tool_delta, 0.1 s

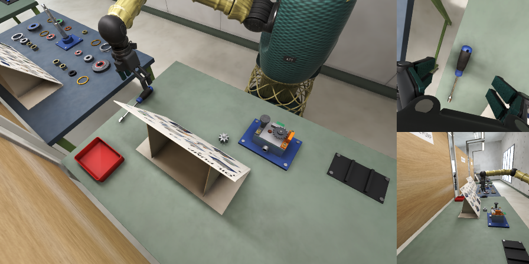R -315 563 620, 0 100 0, 85 0 -52, 112. Base. Camera 674, -7 85 52, 100 8 0

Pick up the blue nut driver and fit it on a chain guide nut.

R499500536500499500460
